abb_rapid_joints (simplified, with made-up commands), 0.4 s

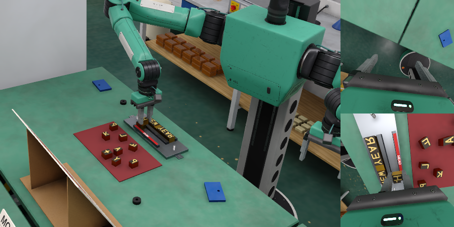R joints 105 56 -119 125 -93 71 -9, 462 -257 70, 0 1 -100, 97 -25 0, 27. L joints 113 78 -101 116 -80 98 -141, 467 424 233, 0 0 -100, 0 -100 0, 110. Torso joints 589. Base. Camera 1672 721 1055, -70 -50 -52, -62 78 9
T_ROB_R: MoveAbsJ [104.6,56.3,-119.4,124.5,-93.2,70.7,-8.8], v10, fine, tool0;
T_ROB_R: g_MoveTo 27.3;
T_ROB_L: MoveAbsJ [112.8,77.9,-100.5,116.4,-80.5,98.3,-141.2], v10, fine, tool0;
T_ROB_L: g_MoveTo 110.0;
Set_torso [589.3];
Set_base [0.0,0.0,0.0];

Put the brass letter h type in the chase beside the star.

T_ROB_R: MoveAbsJ [103.9,56.9,-119.8,126.0,-94.6,70.4,-8.1], v40, fine, tool0;
T_ROB_R: g_MoveTo 0.4;
Set_base [0.1,0.1,0.0];
